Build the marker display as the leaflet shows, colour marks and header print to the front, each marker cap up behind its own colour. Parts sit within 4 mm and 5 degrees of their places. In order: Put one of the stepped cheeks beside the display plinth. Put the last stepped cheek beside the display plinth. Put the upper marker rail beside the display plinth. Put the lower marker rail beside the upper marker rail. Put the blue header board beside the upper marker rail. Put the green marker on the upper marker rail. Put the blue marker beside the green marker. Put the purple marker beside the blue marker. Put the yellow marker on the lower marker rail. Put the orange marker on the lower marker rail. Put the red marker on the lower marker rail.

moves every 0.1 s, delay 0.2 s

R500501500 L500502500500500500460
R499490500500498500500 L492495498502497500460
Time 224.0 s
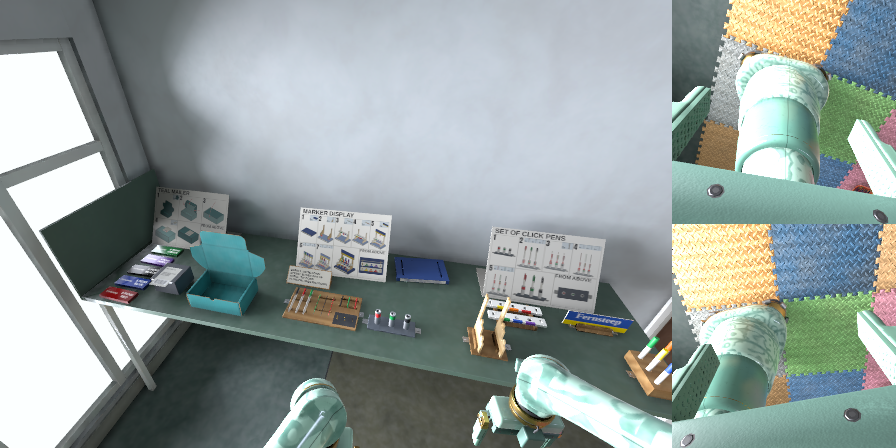C533 R585681323500600500600500491110e608595262 L492681311500600501600500491110e450623252 E506533

R498473500500494500500 L479484496505492500460
R496457499500491500500 L468475493508488500480
R495448498500490500500 L461471490509486500500
R495445498500489500500 L462473491509487501500
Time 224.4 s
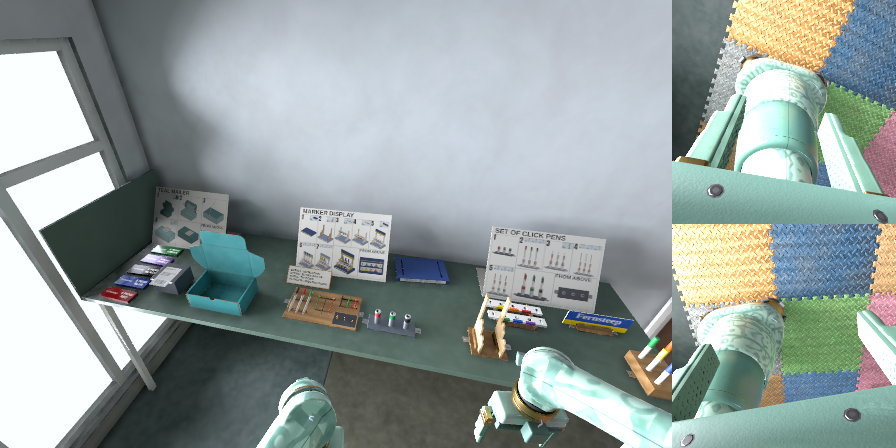C533 R584671323500600500600500498110e613591261 L485674310500600507600499501051e446625244 E506533

R495444498499488500500 L468477493507489502500
R495445499499488500500 L480486496504493502500
R496445499499489500500 L491495498502496501500
R496444499499489500500
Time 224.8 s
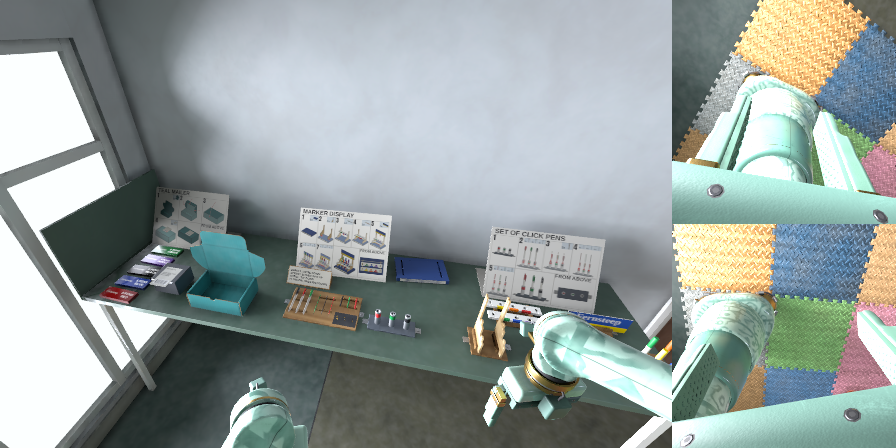C533 R582644322500600501599500516110e620581261 L472664307497598517599500517051e442626234 E506533

R495444498499489500500 L500501500500500500500
R495444498499488500500
R495444498499488500500
R495444499499489500500
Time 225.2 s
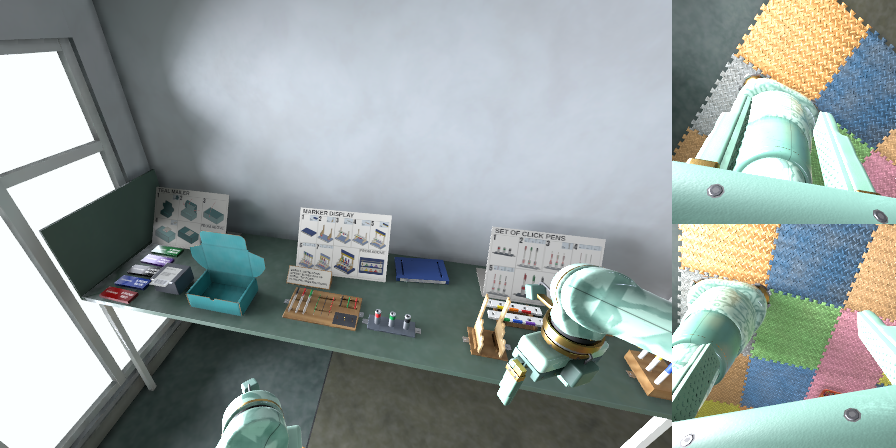C533 R581623321500600501595500530110e624570263 L472664307497598517599500517051e442626233 E506533

R495444499499489500500
R495449499499489500500
R496458498499491500500
R497474499499495500500
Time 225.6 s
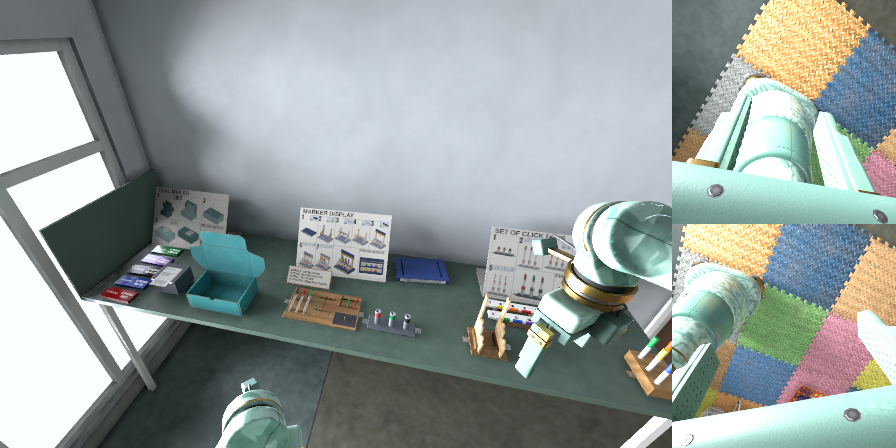C533 R579598321500600501588499547110e625559266 L472664307497598517599500517051e442626233 E506533

R499489500499498500500
R500499500
hold
hold
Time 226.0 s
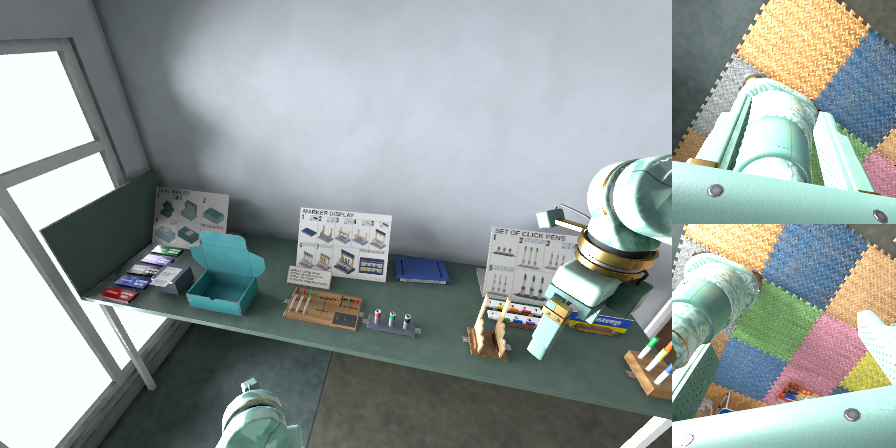C533 R578593321500600500587500549110e625555267 L472664307497598517599500517051e442626233 E506533

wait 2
R499503499 L500503500
hold
R500502500
hold
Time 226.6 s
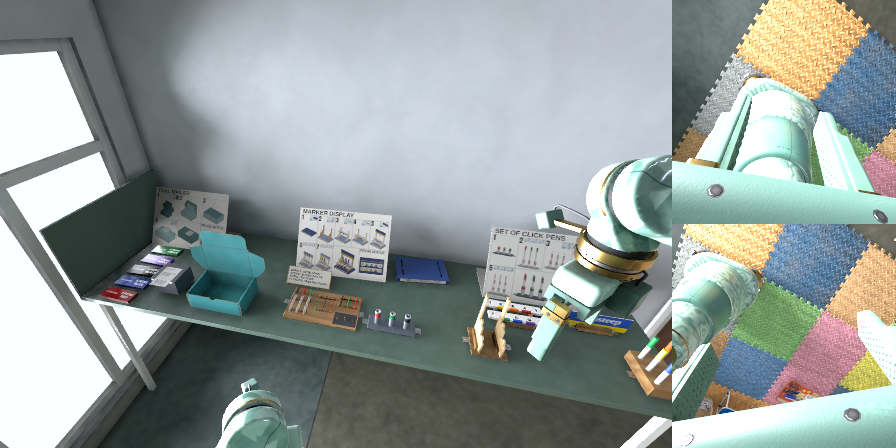C533 R578593320500600500587500549110e625555267 L472664307497598517599500517051e441626233 E506533

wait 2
B501499499
B503499498
B504498497
B506497496
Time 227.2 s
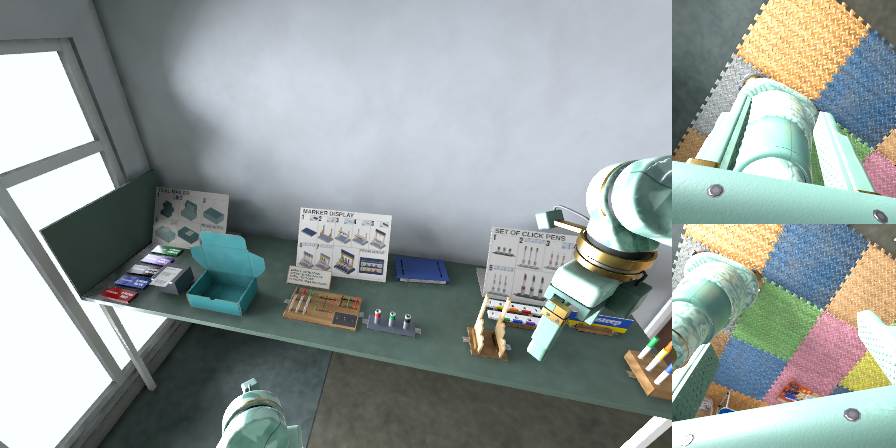C533 R578593321500600500587500549110e625555267 L472664307497598517599500517051e442626234 E506533

B508496495
B510495494
B512494492
B513493491
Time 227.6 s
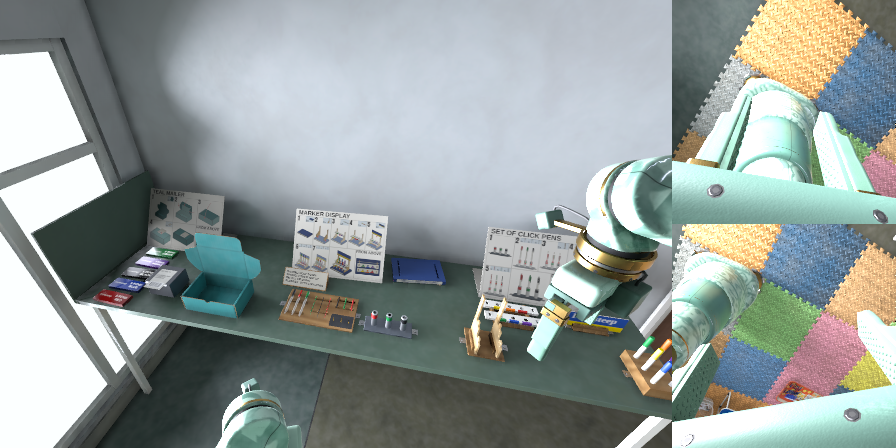C533 R578593321500600500587500549110e625555267 L472664307497598517599500517051e442626233 E506533

B515492490
B517491489
B518490488
B519490487
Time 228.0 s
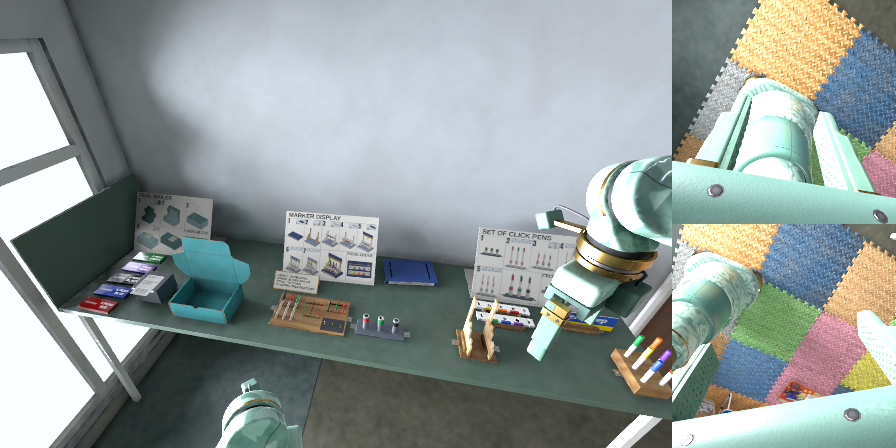C533 R578593321500600500587500549110e625555268 L472664307497598517599500517051e442626235 E506533

L501502500 B521489486
B523488485
B524487484
B525487483
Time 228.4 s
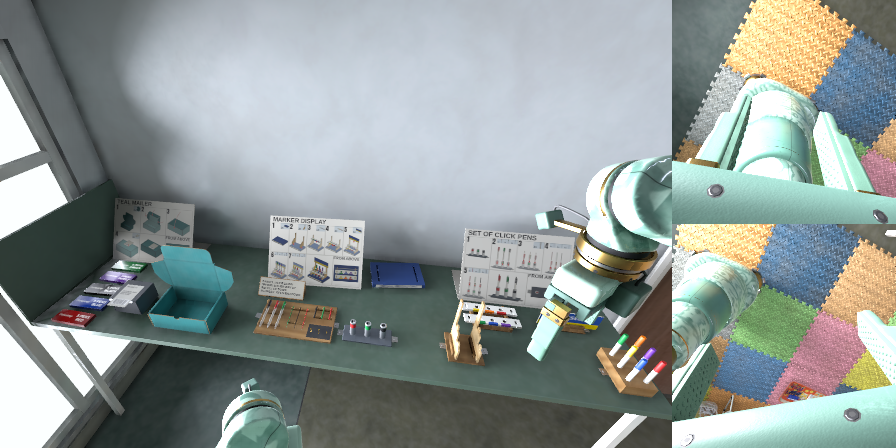C533 R578593321500600500587500549110e626555268 L472664307497598517599500517051e443626235 E506533

B526486482
B527485481
B529485481
B530484480
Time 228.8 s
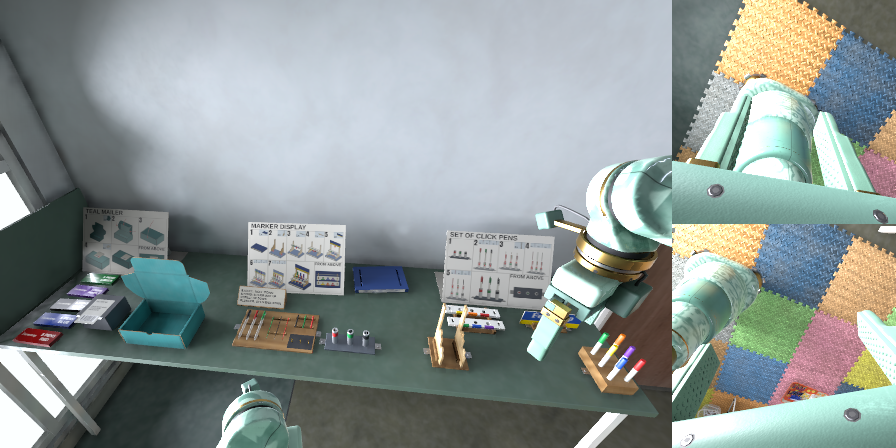C533 R578593320500600500587500549110e626555267 L472664307497598517599500517051e443626235 E506533

B531483480
B531483479
B532483479
B533483478
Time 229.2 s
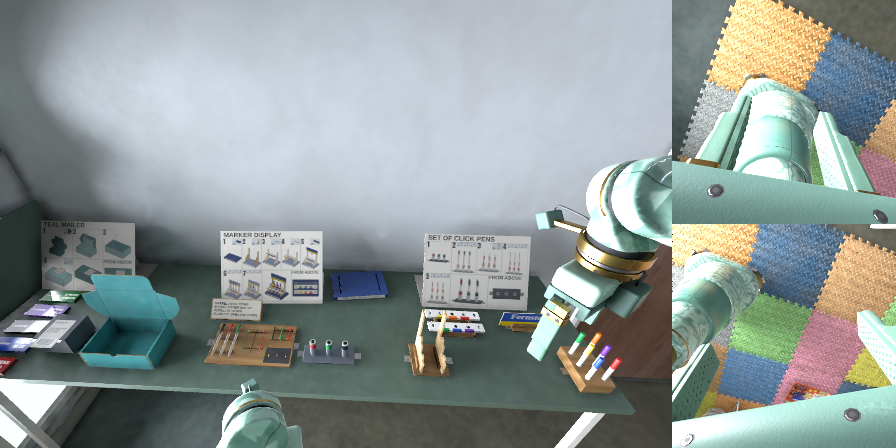C533 R578593320500600500587500549110e625555267 L472664307497598517599500517051e441626233 E506533

B533482478
B533482477
B534482477
B535481477
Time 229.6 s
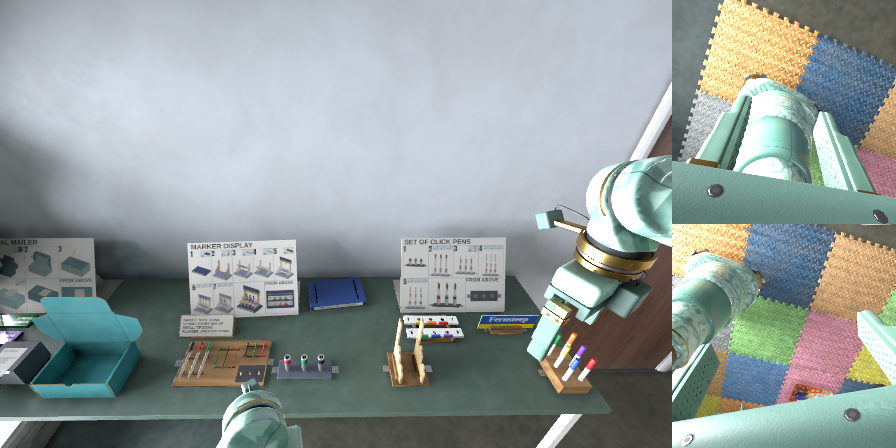C533 R578593320500600500587500549110e626555267 L472664307497598517599500517051e443626235 E506533

B535481477
B535481476
B535481476
B535481477
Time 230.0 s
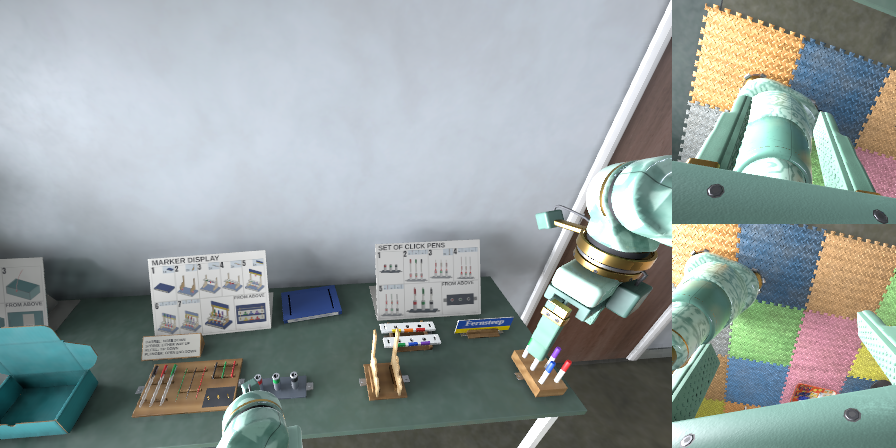C533 R578593320500600500587500549110e625555267 L472664307497598517599500517051e441626233 E506533

B534482477
B534482477
B534482477
B533482478
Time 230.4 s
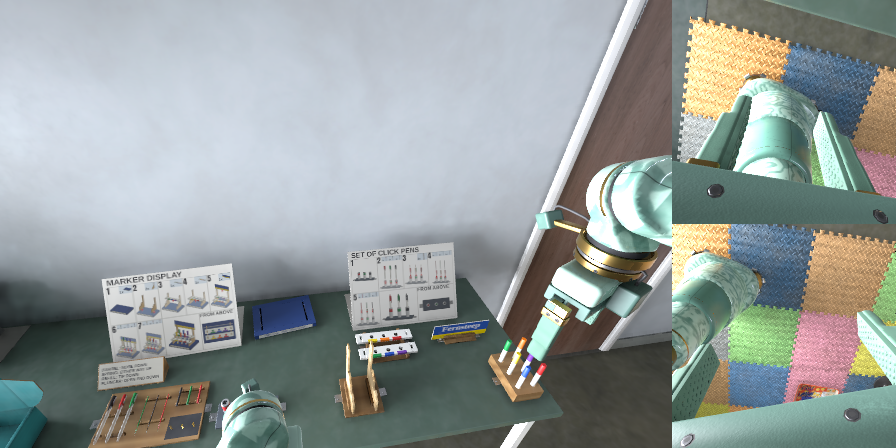C533 R578593320500600500587500549110e625555267 L472664307497598517599500517051e441626233 E506533

B533482478
B532482478
B532483479
B531484479
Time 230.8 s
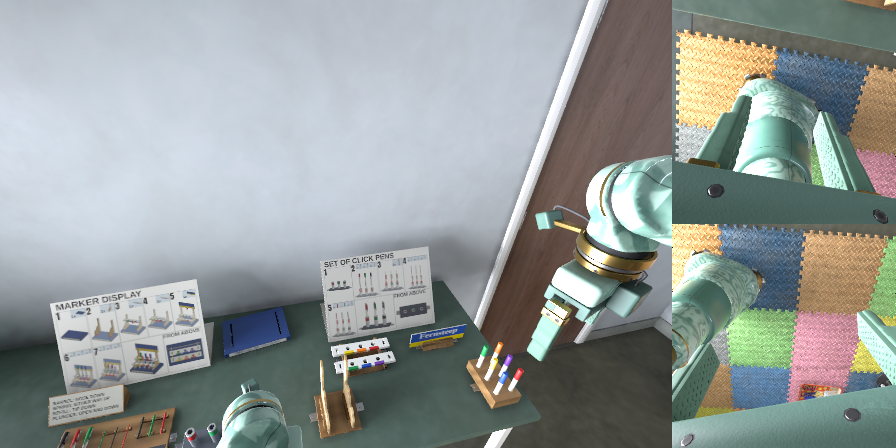C533 R578593320500600500587500549110e625555267 L472664307497598517599500517051e441626233 E506533

B530484480
B528484481
B528485481
B527486482
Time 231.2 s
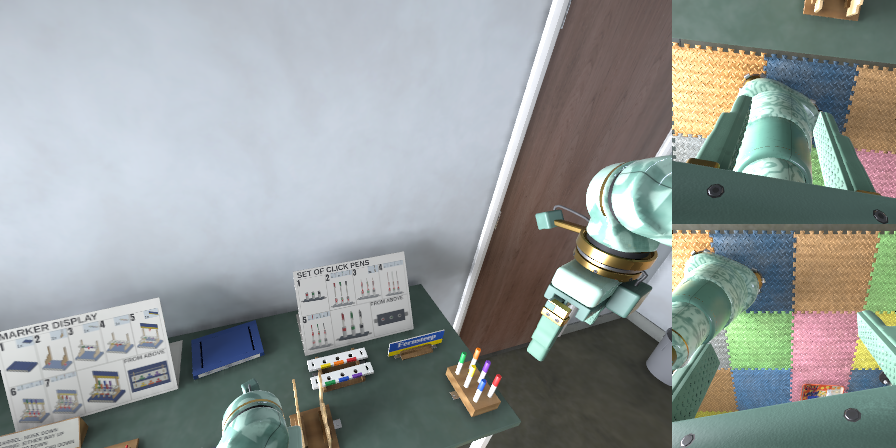C533 R578593320500600500587500549110e626555267 L472664307497598517599500517051e443626235 E506533

B526487483
B524487484
B523488484
B521488485
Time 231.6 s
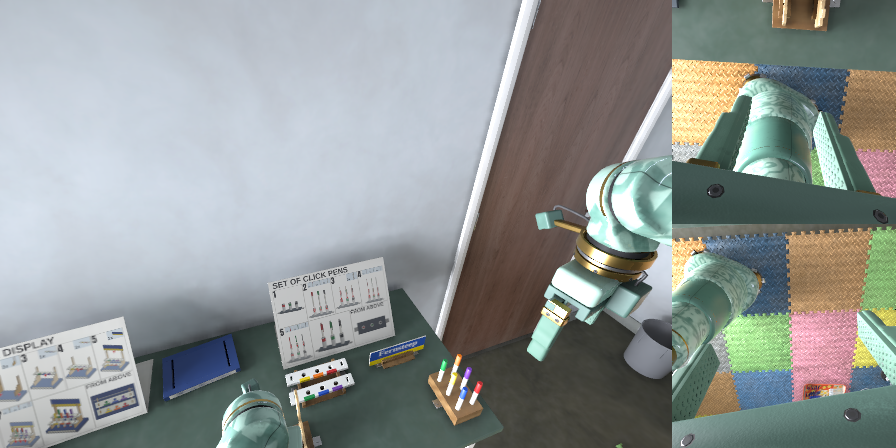C533 R578593320500600500587500549110e625555267 L472664307497598517599500517051e442626234 E506533

B520489487
B519490488
B517491489
B515492490
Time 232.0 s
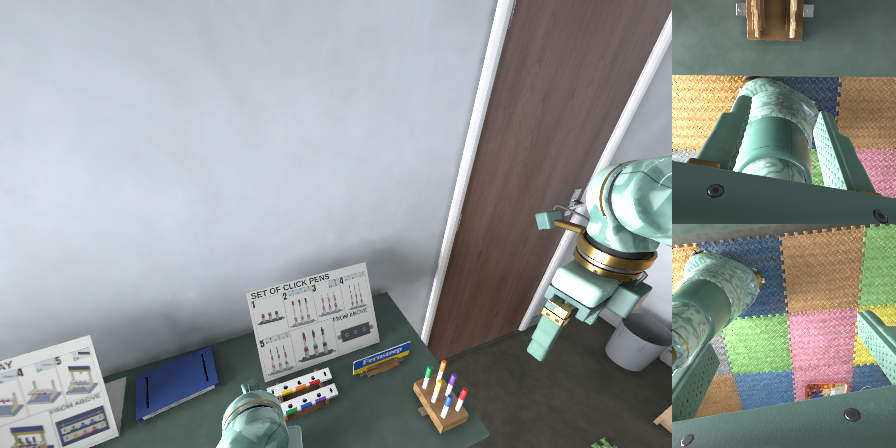C533 R578593321500600500587500549110e625555267 L472664307497598517599500517051e442626235 E506533

B514493491
B512494492
B510495493
B509496494
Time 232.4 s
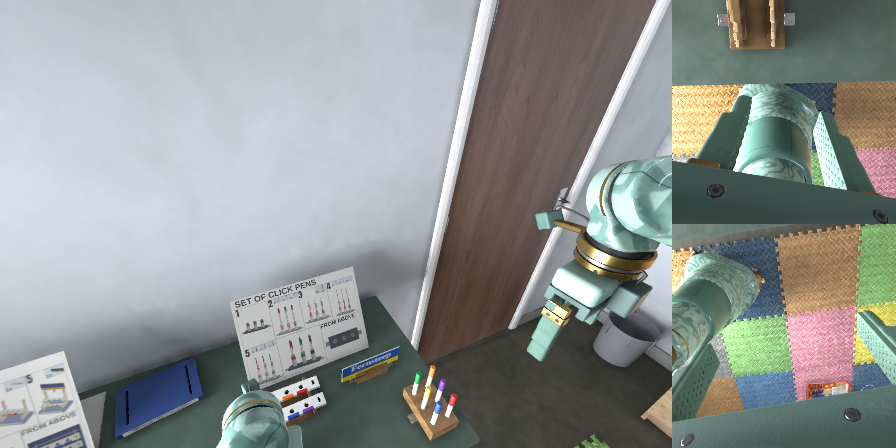C533 R578593320500600500587500549110e624555267 L472664307497598517599500517051e441626233 E506533

B507496495
B505497496
B503498498
hold
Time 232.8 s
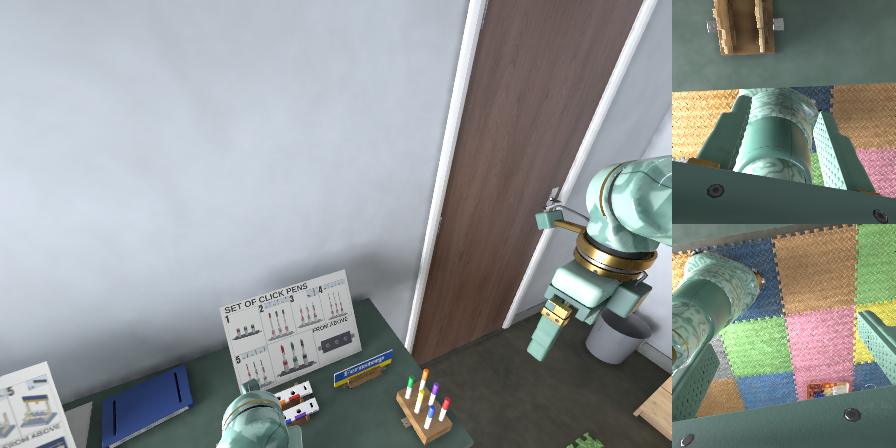C533 R578593320500600500587500549110e625555267 L472664307497598517599500517051e442626233 E506533

hold
hold
R500502500 L499503500
R500506500e501495500 L500506500e505504499
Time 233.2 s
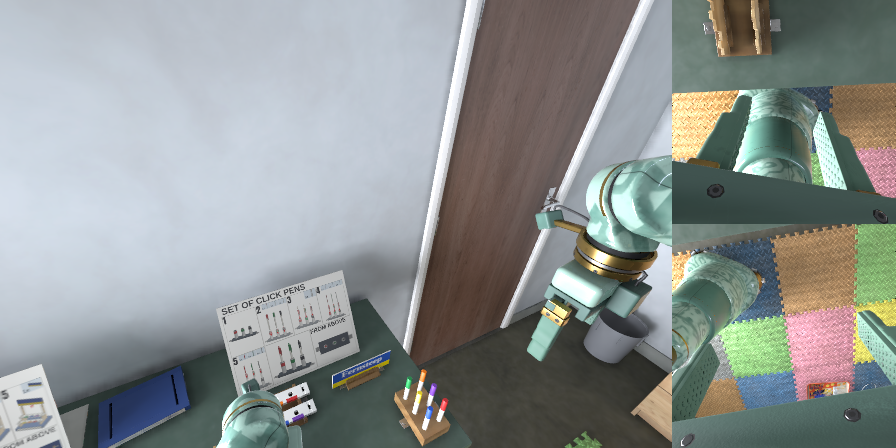C533 R578593321500600500587500549110e625555267 L472664307497598517599500517051e442626233 E506533

R500511500e501498500 L500511500e505510499
R500517500e501503500 L500517500e506516499
R500521500e501508500 L500522500e505520500
R500526499e501512499 L501526500e503522500
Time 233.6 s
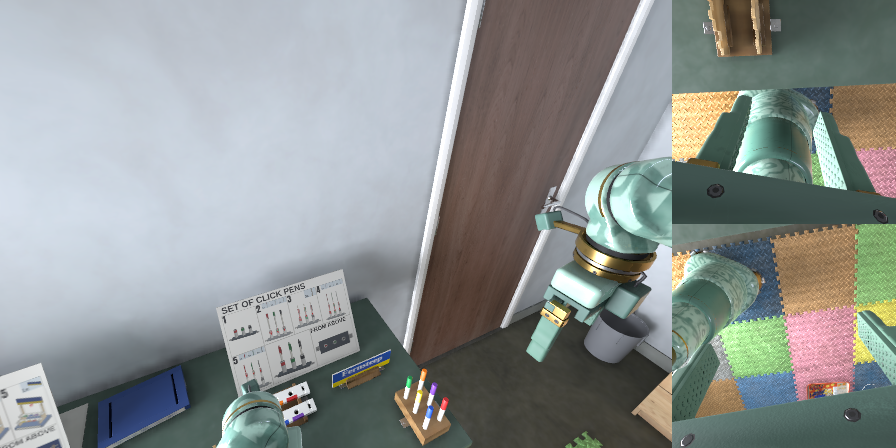C533 R578593320500600500587500549110e625554267 L471665307497598517599500517051e441627233 E506533

R500529499e501515499 L500529500e502522500
R500526500e501515500 L500526500e503521499
R500523500e500514500 L500524499e504521499
R500522500e501514500 L500523499e505521499
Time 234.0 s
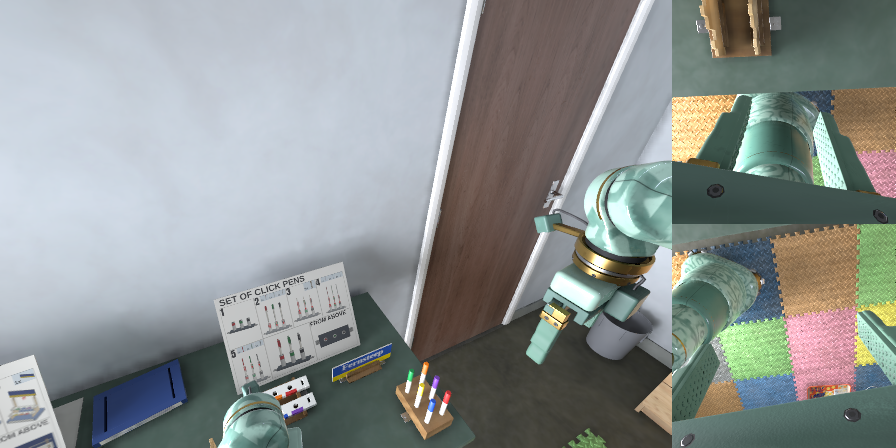C533 R578595320500600500587500549110e625552266 L471666307497598517599500517051e440627233 E506533

R500521500e500514500 L500522500e505521499
R500522500e500514501 L500522500e505521500
R500523500e501514500 L500523500e504521500
R500523500e501514501 L500523500e505521500
